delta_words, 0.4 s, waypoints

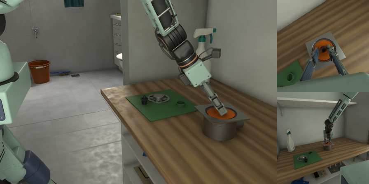R 260 350 740, 58 81 2, 4 0 -100, 34. Camera 449, 0 37 93, 100 1 0

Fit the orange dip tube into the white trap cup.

R down 9 close 8
